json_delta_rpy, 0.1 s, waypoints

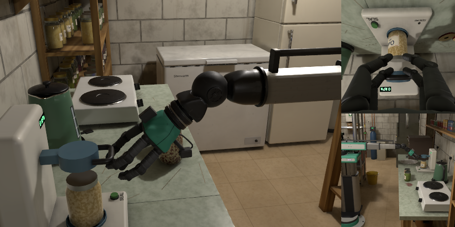R 40 987 1044, -1 78 -63, -100 -1 0, 20, tips 19 -19 147, 18 17 146, -18 18 147, -18 -19 147. Camera -562 962 1400, 92 -13 -38, -15 -99 0

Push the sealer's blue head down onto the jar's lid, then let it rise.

{"arm": {"position": {"x": 0.3, "y": 1.0, "z": 48.4}, "rotation": {"roll": -0.6, "pitch": -0.1, "yaw": 0.0}, "thumb": {"thumb_x": 0.0, "thumb_y": 0.2, "thumb_z": 0.0}, "index": {"index_x": 0.0, "index_y": 0.3, "index_z": 0.1}, "middle": {"middle_x": 0.0, "middle_y": -0.1, "middle_z": -0.1}, "ring": {"ring_x": 0.0, "ring_y": 2.1, "ring_z": -1.0}}}
